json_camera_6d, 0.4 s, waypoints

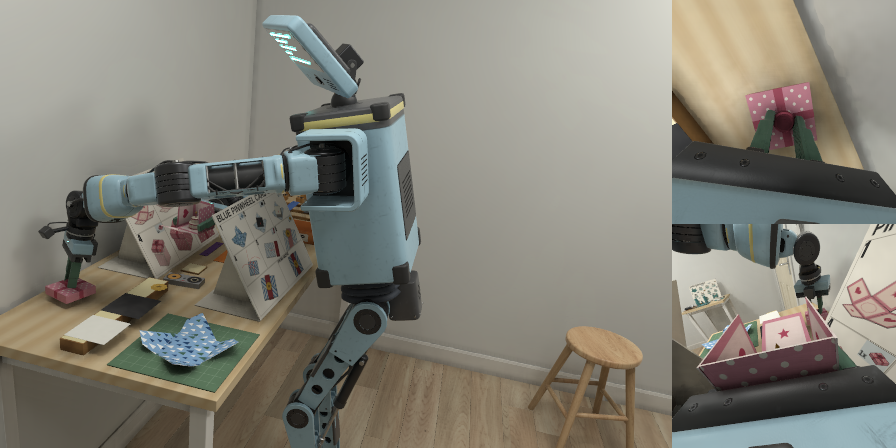R -434 -1 1645, -44 38 -81, -90 -22 39, 79. L -688 146 1446, -27 94 20, -57 -32 76, 27. Base. Camera 727, 11 -94 -32
{"right": {"position": [-0.434, -0.001, 1.645], "rotation": [0.033, -0.898, -0.439, -0.895, -0.221, 0.386], "gripper": 0.079}, "left": {"position": [-0.688, 0.146, 1.446], "rotation": [-0.776, -0.096, -0.623, -0.568, -0.322, 0.757], "gripper": 0.027}, "base": [0.000, 0.000, 0.000]}

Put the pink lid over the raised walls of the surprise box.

{"right": {"position": [-0.433, -0.001, 1.645], "rotation": [0.033, -0.898, -0.439, -0.895, -0.222, 0.386], "gripper": 0.077}, "left": {"position": [-0.640, 0.081, 1.453], "rotation": [-0.793, 0.060, -0.606, -0.575, -0.400, 0.713], "gripper": 0.021}, "base": [0.000, 0.000, 0.000]}
